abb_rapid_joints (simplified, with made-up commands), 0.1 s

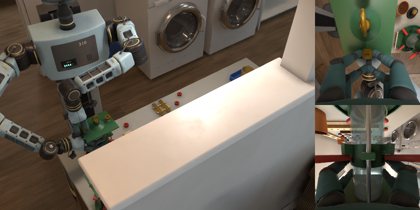R joints 80 49 -114 96 -4 46 -28, 414 -31 154, -16 95 -27, -99 -17 0, 67, tips 19 -41 131, 19 43 131, -19 39 131, -19 -37 131. L joints 103 -2 -97 79 -75 85 84, 423 -99 239, 0 0 -100, 100 8 0, 17, tips 19 16 130, 19 -17 131, -19 -5 126, -19 5 126. Torso joints 712. Base. Camera 1428 -197 1343, -64 29 -71, 42 91 -2
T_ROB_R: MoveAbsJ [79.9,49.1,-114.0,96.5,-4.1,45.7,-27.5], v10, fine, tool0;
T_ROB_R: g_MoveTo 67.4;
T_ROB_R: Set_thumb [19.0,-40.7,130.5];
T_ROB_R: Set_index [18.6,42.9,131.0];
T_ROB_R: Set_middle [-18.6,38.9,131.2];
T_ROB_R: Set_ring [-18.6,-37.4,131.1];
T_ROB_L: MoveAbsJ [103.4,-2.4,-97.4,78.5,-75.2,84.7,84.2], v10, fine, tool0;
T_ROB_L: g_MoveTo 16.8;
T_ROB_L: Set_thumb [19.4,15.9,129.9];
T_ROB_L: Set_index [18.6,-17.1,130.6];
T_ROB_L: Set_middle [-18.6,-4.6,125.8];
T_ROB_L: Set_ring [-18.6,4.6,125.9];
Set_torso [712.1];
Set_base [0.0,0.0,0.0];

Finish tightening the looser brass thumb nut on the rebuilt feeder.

T_ROB_R: MoveAbsJ [79.7,48.9,-113.8,96.1,-3.9,46.5,-27.8], v20, fine, tool0;
T_ROB_R: g_MoveTo 52.7;
T_ROB_R: Set_thumb [17.6,-8.6,124.4];
T_ROB_R: Set_index [22.6,-7.3,114.0];
T_ROB_R: Set_middle [-14.6,-8.1,113.2];
T_ROB_R: Set_ring [-14.6,7.6,114.1];
T_ROB_L: MoveAbsJ [103.6,-2.3,-97.3,78.8,-75.2,84.9,83.9], v20, fine, tool0;
T_ROB_L: g_MoveTo 2.1;
T_ROB_L: Set_thumb [18.1,-17.1,110.0];
T_ROB_L: Set_index [17.6,29.7,92.6];
T_ROB_L: Set_middle [-18.6,28.0,98.7];
T_ROB_L: Set_ring [-18.6,-28.4,98.8];
Set_base [0.0,0.1,0.0];
